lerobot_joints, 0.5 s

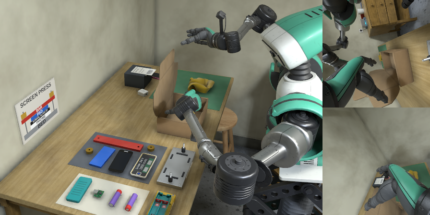R joints 142 51 -103 135 -134 115 -2, 504 -208 360, 95 3 -30, 4 -100 4, 96, tips 15 -12 123, 21 106 124, 4 106 125, -13 107 122, -28 104 102. L joints 102 67 -91 127 -52 30 69, 456 25 170, 67 -54 -51, 62 78 -2, 96, tips 15 12 123, 23 -106 124, 6 -106 125, -10 -40 66, -22 -38 60. Torso joints 187. Base. Camera 195 1113 826, 26 -82 -51, -95 -31 2
{"right_j1.pos": 141.5, "right_j2.pos": 50.8, "right_j3.pos": -103.2, "right_j4.pos": 135.0, "right_j5.pos": -133.8, "right_j6.pos": 114.8, "right_j7.pos": -2.2, "right_grip.pos": 100, "right_thumb_x.pos": 15.0, "right_thumb_y.pos": -12.0, "right_thumb_z.pos": 123.1, "right_index_x.pos": 21.1, "right_index_y.pos": 105.6, "right_index_z.pos": 124.2, "right_middle_x.pos": 3.9, "right_middle_y.pos": 106.3, "right_middle_z.pos": 125.3, "right_ring_x.pos": -12.5, "right_ring_y.pos": 106.7, "right_ring_z.pos": 121.6, "right_little_x.pos": -28.1, "right_little_y.pos": 104.4, "right_little_z.pos": 102.2, "left_j1.pos": 102.4, "left_j2.pos": 66.8, "left_j3.pos": -90.7, "left_j4.pos": 127.1, "left_j5.pos": -51.7, "left_j6.pos": 30.0, "left_j7.pos": 68.6, "left_grip.pos": 100, "left_thumb_x.pos": 15.1, "left_thumb_y.pos": 12.3, "left_thumb_z.pos": 123.0, "left_index_x.pos": 23.2, "left_index_y.pos": -105.6, "left_index_z.pos": 124.3, "left_middle_x.pos": 6.0, "left_middle_y.pos": -106.2, "left_middle_z.pos": 125.3, "left_ring_x.pos": -10.1, "left_ring_y.pos": -40.0, "left_ring_z.pos": 66.1, "left_little_x.pos": -21.5, "left_little_y.pos": -38.5, "left_little_z.pos": 60.0, "t1.pos": 187.5, "forward.pos": 0.0, "left.pos": 0.0, "turn_left.pos": 0.0}

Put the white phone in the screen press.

{"right_j1.pos": 141.4, "right_j2.pos": 50.8, "right_j3.pos": -103.3, "right_j4.pos": 135.0, "right_j5.pos": -133.9, "right_j6.pos": 114.8, "right_j7.pos": -2.1, "right_grip.pos": 100, "right_thumb_x.pos": 14.9, "right_thumb_y.pos": -12.0, "right_thumb_z.pos": 123.1, "right_index_x.pos": 21.1, "right_index_y.pos": 105.6, "right_index_z.pos": 124.3, "right_middle_x.pos": 3.9, "right_middle_y.pos": 106.3, "right_middle_z.pos": 125.3, "right_ring_x.pos": -12.6, "right_ring_y.pos": 106.7, "right_ring_z.pos": 121.6, "right_little_x.pos": -28.1, "right_little_y.pos": 104.4, "right_little_z.pos": 102.2, "left_j1.pos": 96.4, "left_j2.pos": 67.4, "left_j3.pos": -92.9, "left_j4.pos": 125.7, "left_j5.pos": -17.7, "left_j6.pos": -10.3, "left_j7.pos": 55.8, "left_grip.pos": 100, "left_thumb_x.pos": 15.1, "left_thumb_y.pos": 12.0, "left_thumb_z.pos": 123.1, "left_index_x.pos": 23.2, "left_index_y.pos": -105.6, "left_index_z.pos": 124.3, "left_middle_x.pos": 5.5, "left_middle_y.pos": -106.2, "left_middle_z.pos": 125.3, "left_ring_x.pos": -10.3, "left_ring_y.pos": -40.0, "left_ring_z.pos": 66.9, "left_little_x.pos": -21.3, "left_little_y.pos": -38.3, "left_little_z.pos": 59.8, "t1.pos": 188.2, "forward.pos": -0.1, "left.pos": 0.0, "turn_left.pos": 0.0}
